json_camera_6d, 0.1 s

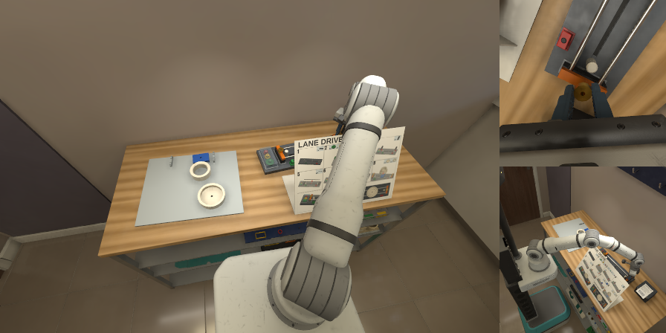R 432 -148 976, 0 62 78, -75 -52 42, 25. Base. Head -9 52. Camera 763, 0 -62 -78
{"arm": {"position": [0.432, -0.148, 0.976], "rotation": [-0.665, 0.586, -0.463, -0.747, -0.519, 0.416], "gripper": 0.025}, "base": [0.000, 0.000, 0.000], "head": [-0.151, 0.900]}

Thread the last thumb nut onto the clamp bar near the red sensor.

{"arm": {"position": [0.432, -0.145, 0.981], "rotation": [-0.665, 0.586, -0.463, -0.747, -0.519, 0.415], "gripper": 0.013}, "base": [0.000, 0.000, 0.000], "head": [-0.154, 0.899]}
